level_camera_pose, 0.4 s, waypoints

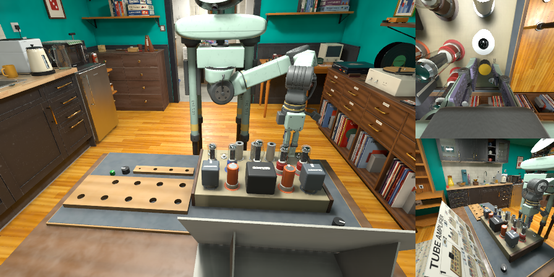R 267 404 651, 0 100 0, 9 0 100, 31. Base. Camera 514, -1 48 88, 100 2 0
R567601413500600500509500600031 B500500500

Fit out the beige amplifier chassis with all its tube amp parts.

R567601413500600500509500600000
